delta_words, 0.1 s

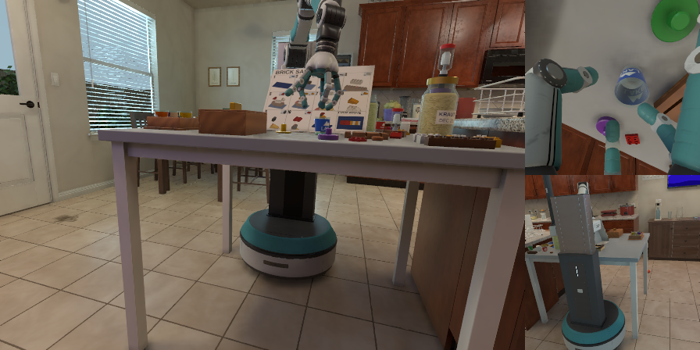R 165 -51 861, -13 99 -7, 76 5 -65, 60, tips 0 -38 147, 111 -36 131, 23 31 147, -22 31 146, -107 -34 135. Base. Camera 888, 1 21 98, 100 -3 0

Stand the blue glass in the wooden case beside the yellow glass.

R right 23 down 9 near 6 cw 1 open 1t500500500i502499498m500500500r500500500l496499497 B500500500
